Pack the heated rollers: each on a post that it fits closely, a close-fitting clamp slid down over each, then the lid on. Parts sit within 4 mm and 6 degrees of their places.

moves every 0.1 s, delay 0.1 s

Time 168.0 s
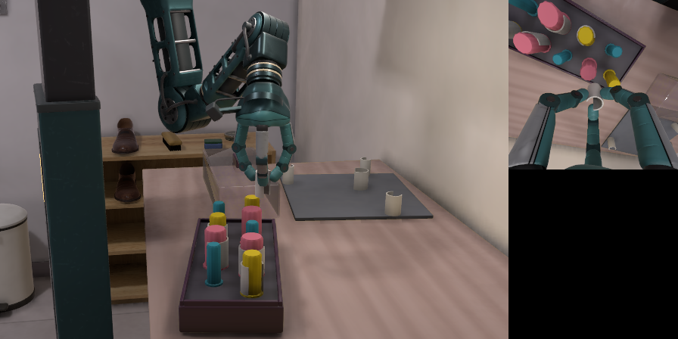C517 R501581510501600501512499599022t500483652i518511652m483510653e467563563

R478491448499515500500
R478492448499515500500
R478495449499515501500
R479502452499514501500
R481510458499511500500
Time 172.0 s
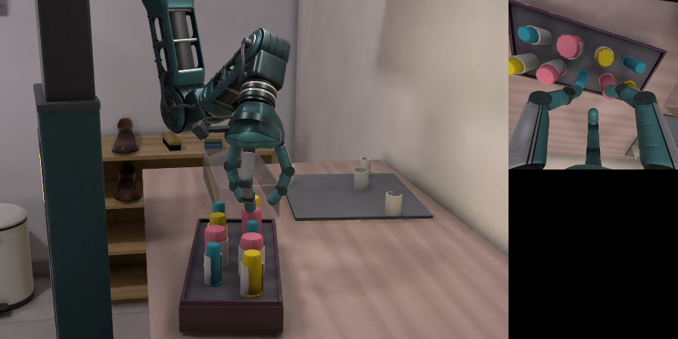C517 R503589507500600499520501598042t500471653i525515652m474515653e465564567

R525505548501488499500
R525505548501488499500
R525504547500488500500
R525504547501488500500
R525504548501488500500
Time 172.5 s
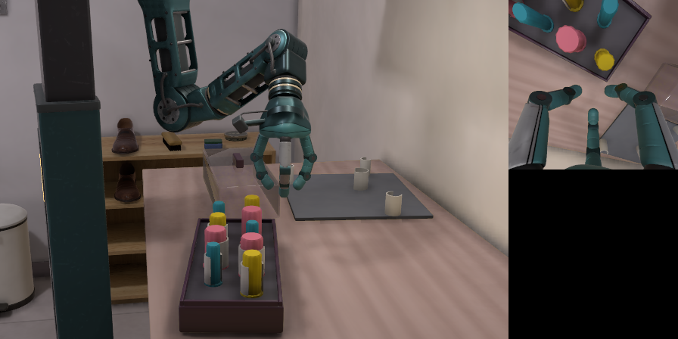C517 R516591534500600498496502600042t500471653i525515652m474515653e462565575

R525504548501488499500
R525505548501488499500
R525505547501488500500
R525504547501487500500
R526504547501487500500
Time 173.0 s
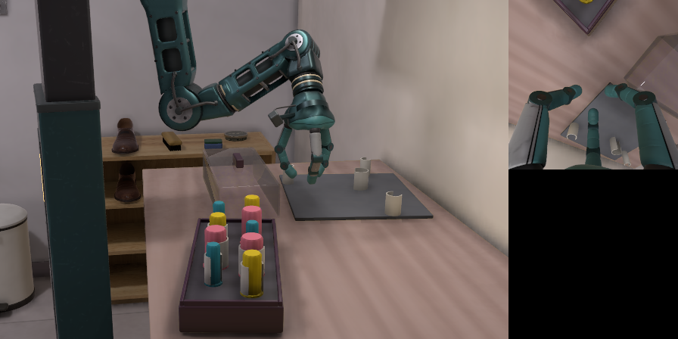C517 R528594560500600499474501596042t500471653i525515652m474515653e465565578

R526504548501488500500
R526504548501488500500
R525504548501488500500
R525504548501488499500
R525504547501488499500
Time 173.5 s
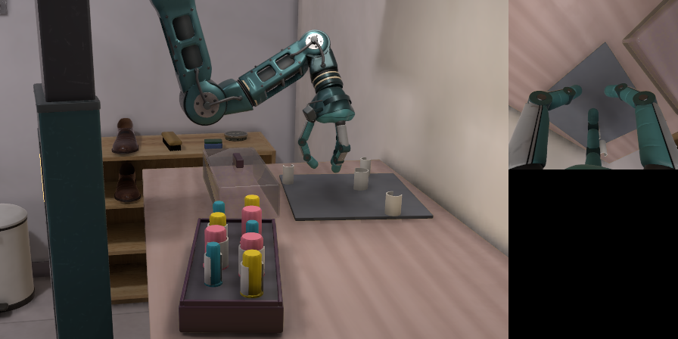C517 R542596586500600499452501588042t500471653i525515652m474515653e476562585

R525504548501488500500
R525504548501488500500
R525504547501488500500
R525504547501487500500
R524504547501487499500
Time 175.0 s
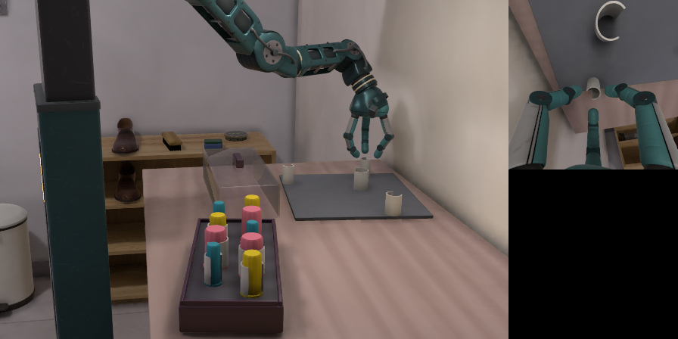C517 R570606643500600500417500555042t500471653i525515652m474515653e503541614

R500507499500502500500t500504499i498499500m503498499
R499513499500504500500t500506499i496498500m505497499
R500515499500504500500t500506500m505497500
R500513500t500504500i496498500m504498500
R500507500500501500500t500504500i496498500m504498500
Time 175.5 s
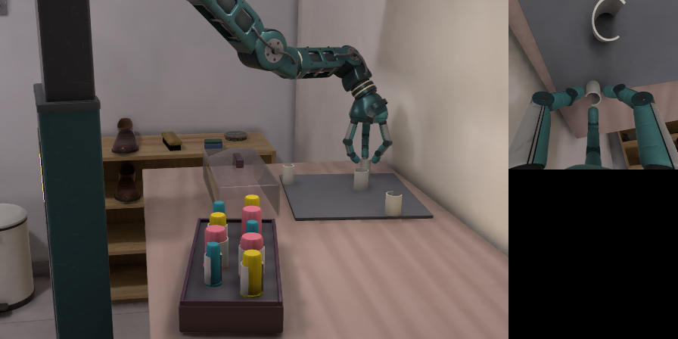C517 R570611643500600500419500559032t500477652i522513652m479512652e504539615

Rt500505500i496498500m505497500
R500500500i496498500
R500499500t500505500i496498500m504497500
R500493500t500502499i497498499m504498498
R499484499t500506497i492495496m509495495
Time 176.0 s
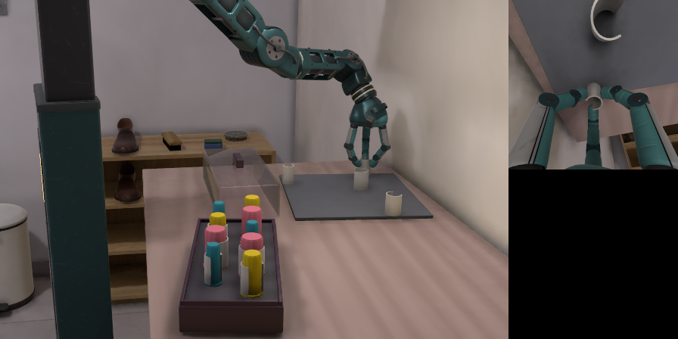C517 R570611643500600500420500559024t500481653i519511653m482510653e504539615

R496472493t500510495i487492493m514492492
R492464484500502500500t500511495i486492493
R485468470500506500500
R479477458499511501500i487493493
R476486451499514501500
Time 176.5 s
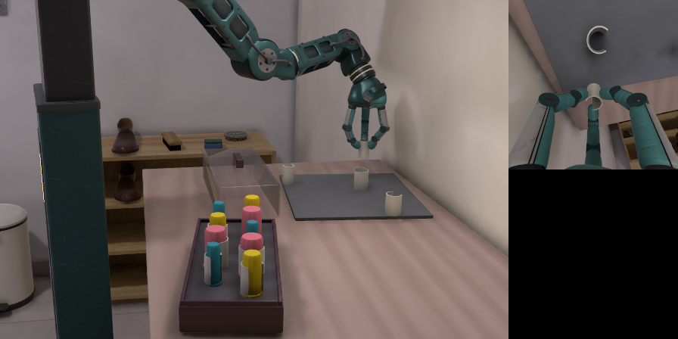C517 R565597634501600500423500564022t500482652i517510652m483510652e497549607

R475491449500515501500
R474494449500516501500
R474495449499515501500
R475496448499515500500
R475496448499515500500
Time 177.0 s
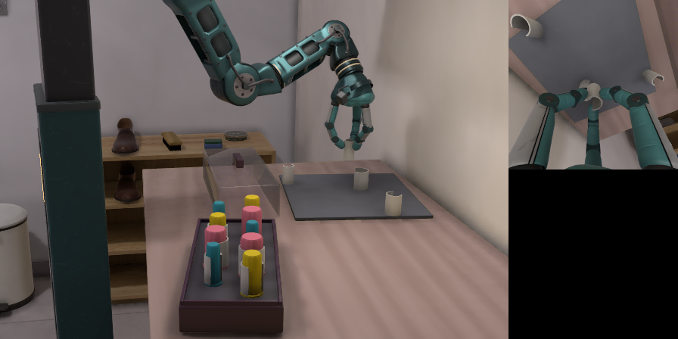C517 R552592606500600500444500583022t500482652i517510652m483510652e486558593

R474496448499515501500
R475496449499513501500
R475496449500512501500
R474496449500511501500
R475496449499511500500
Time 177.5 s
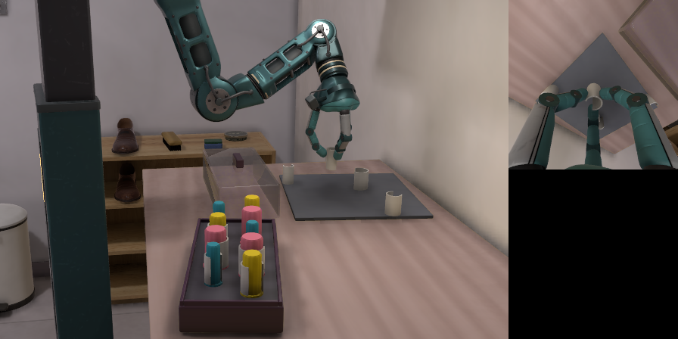C517 R539590578500600501466499594022t500482652i517510652m483510652e475563582

R475496450499512500500
R475495450499513500500
R475495450499514501500
R476496450499516501500
R476496450499518500500
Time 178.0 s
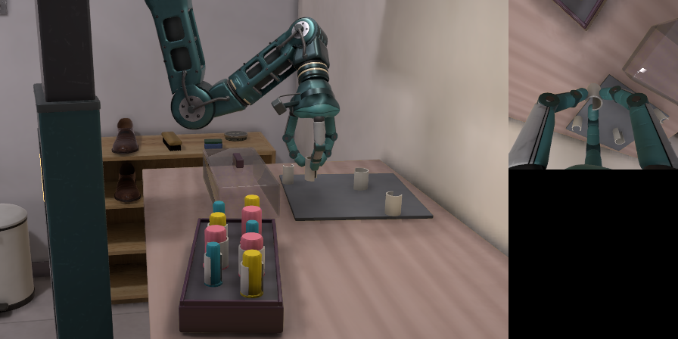C517 R526587551500600501490499600022t500482652i517510652m483510652e468564575

R476496451499518500500
R476495451499519501500
R476495450499519501500
R476495449499518500500
R476496448499517500500
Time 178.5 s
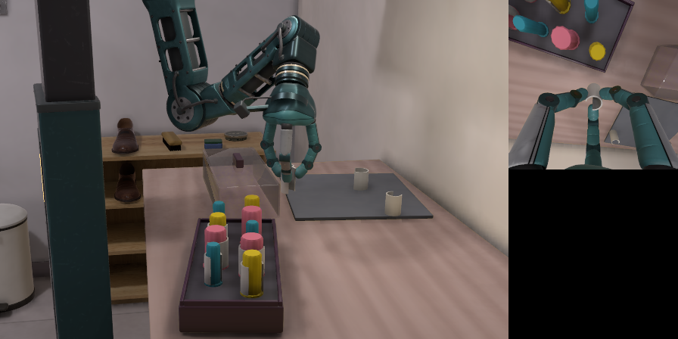C517 R513585524500600501525499597022t500482652i517510652m483510652e470563568

R476496449499515501500
R477496451499514501500
R479497455499513501500
R485501467499509500500
R491505480
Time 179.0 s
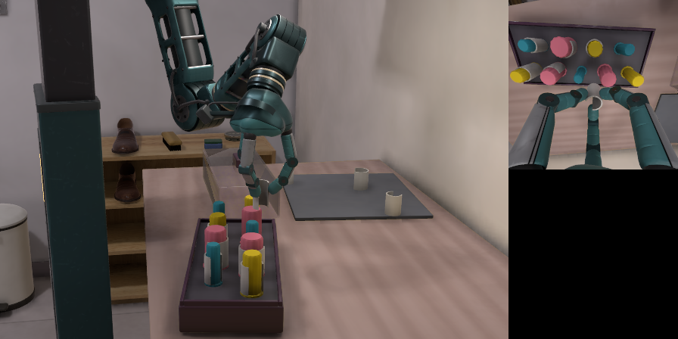C517 R501583498500600501549500587022t500482652i517510652m483510652e473560555

R496505492t500509496i490494495m510493495
R499502498t500507496i492495496m508494496
Ri492495496m508494496
Rt500507497m508494496
Ri492494496m508494496
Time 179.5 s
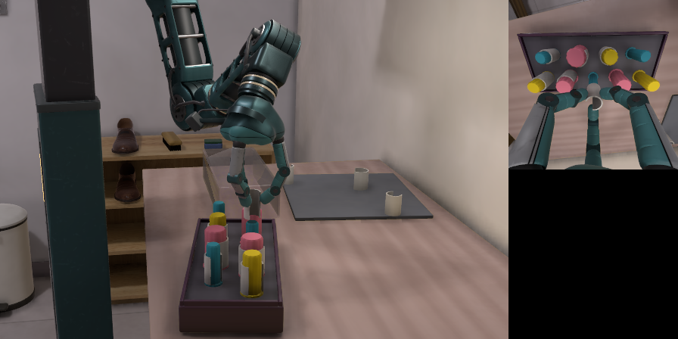C517 R499585495500600500550500586022t500482652i518510652m483510652e472560555

R500503500
R500506500500500501500
R500511500
R500515500
R500520500
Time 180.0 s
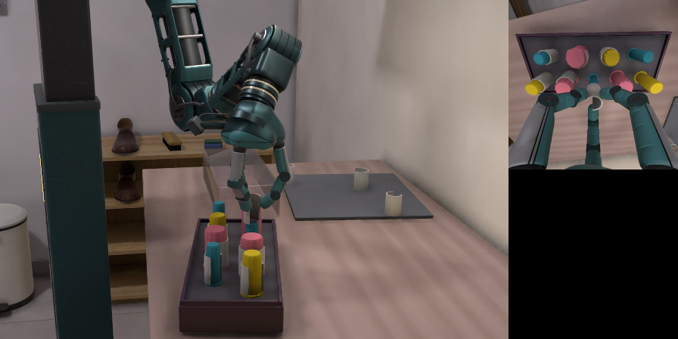C517 R499588495499600500550500586022t500481652i518510652m483510652e471561556

R500524500i491494496m509494496
R500526500t500509496i490493495m510493495
R500525500t500510496i489492494m511492494
R500520500t500510495i488492493m512492493
R500513500i488492494m512491493
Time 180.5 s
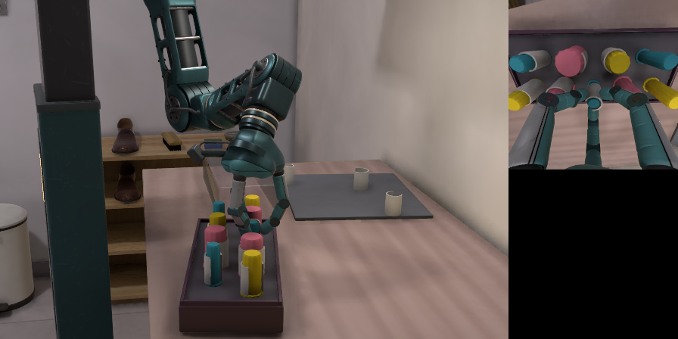C517 R499600495499600500550500586022t500482652i517510652m483510652e469562559

R500507500i488492494m512492493
Rm512491494
Ri488492494m512492494
Ri488492494m512492494
Rt500507497i491494496m509494496
R501501500t500503499i497498499m503498499
R501500500t500499500i501500500m499500500
Rt500499500m499501500
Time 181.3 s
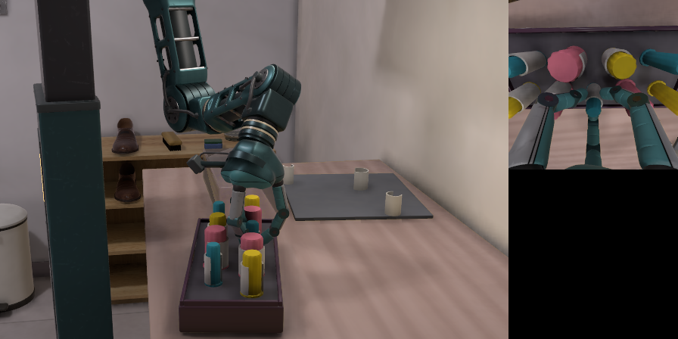C517 R499602495499600500551500586024t500480652i519511652m482510652e469562560

R501498500t500498500i501501500m498501500
R500490500t500498500i502501500m498501500
R501480501t500494500i505503500m495503500
R504471507t500488500i510506500m490506500
R508467515500499500500t500487500i510506500m489506500
R514476527500492500500
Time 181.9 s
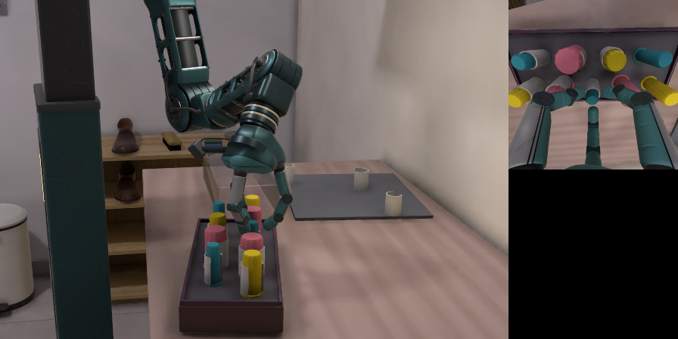C517 R500592497499600500550501586041t500471652i525515652m475514652e471562559

R520490537500485500500
R522500542501482500500
R522504542501482500500
R522506541501482500500
R522506541501482500500
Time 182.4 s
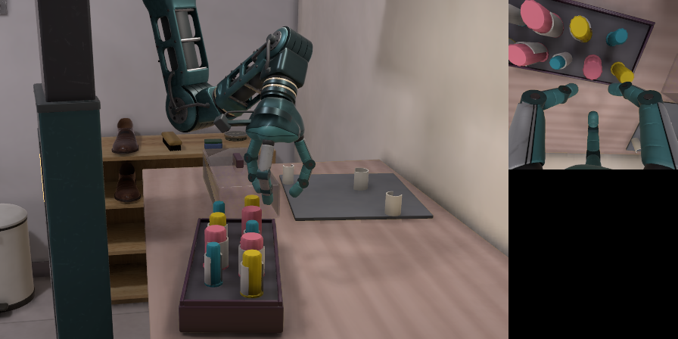C517 R511589517499600499524501597054t500465652i531518652m469518652e468564569

R522506541501482500500
R522506541500481499500
R522506541500481499500
R522506541501482500500
R522506541501482500500
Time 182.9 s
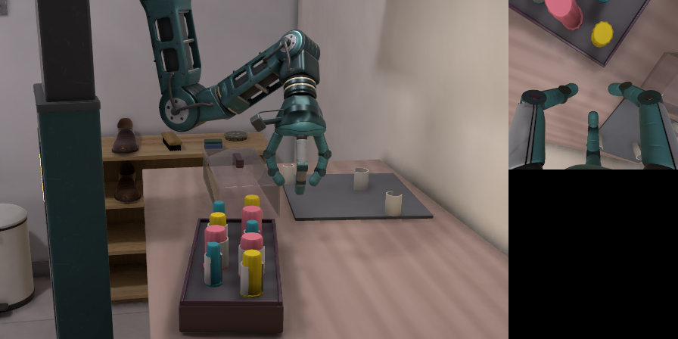C517 R522592540499600499489501599054t500465652i531518652m469518652e465565575

R522506540501482499500
R522506541501482499500
R522506541501482500500
R523506541501482500500
R522506541501482500500
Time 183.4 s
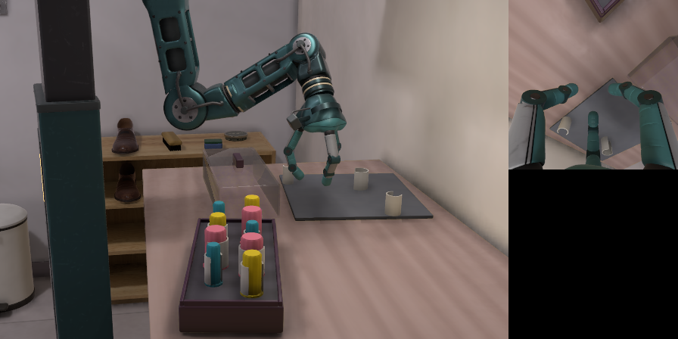C517 R534596562499600499457501590054t500465652i531518652m469518652e467565579

R523505541501482499500
R522505541501482499500
R522506541500482499500
R522506541500482500500
R522505541501482500500
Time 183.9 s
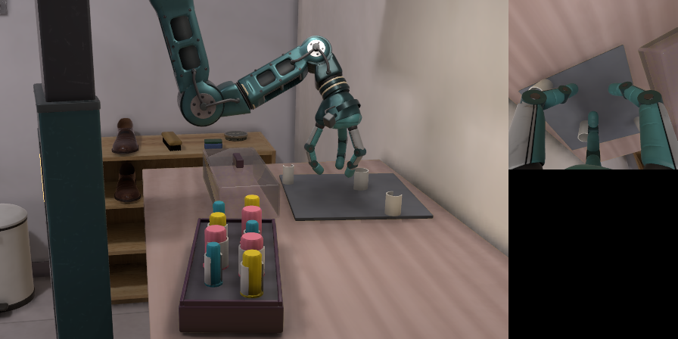C517 R546599585500600499429501570054t500465652i531518652m469518652e474563584

R522506541501482500500
R522506541501482499500
R522505541501482499500
R521506540501482500500
R520507536500484500500
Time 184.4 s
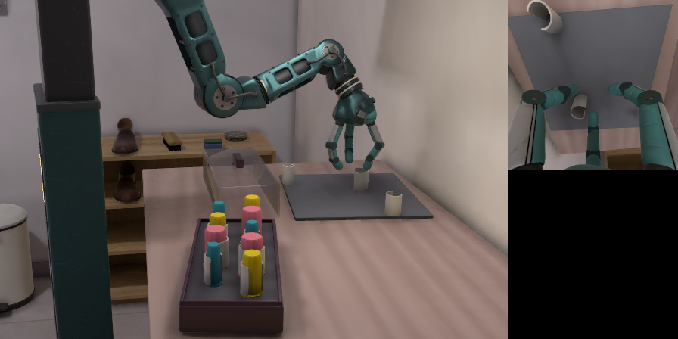C517 R557602608500600499409500542054t500465652i531518652m469518652e484559591

R514508526501490499500
R508509516
R504506506
R501502501
R500501499500500500500
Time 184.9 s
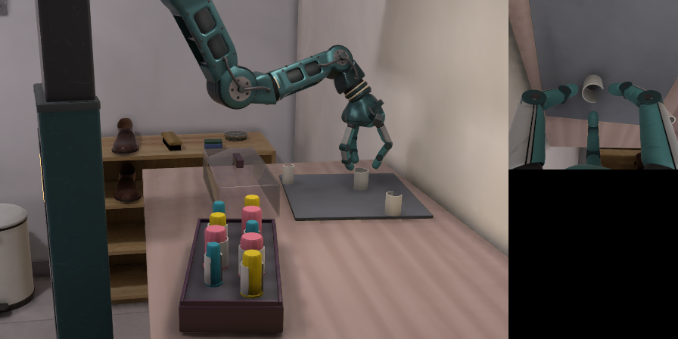C517 R563606618500600500405500531054t500465652i531518652m469518652e487557594

hold
R500500500
Rt500502500i498499500m502499500
R499506500t500504500i496498500m504498500
R499512500
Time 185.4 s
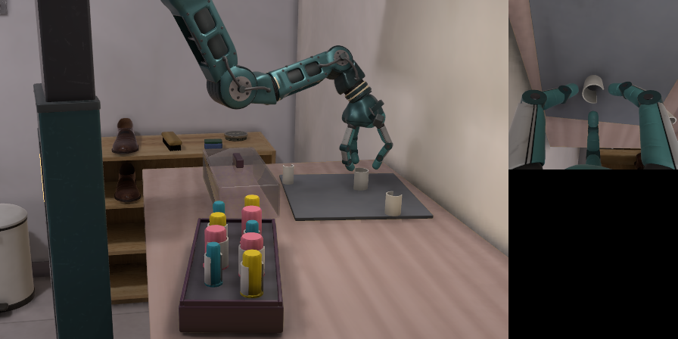C517 R563607618500600500405500531051t500466652i529517652m471517652e487557594

R499514500t500504500i497498500m504498500
R500512500t500504500i497498500m504498500
R500507500i497498500m504498500
Rt500504500i497498500m504498500
Ri497498500m504498500
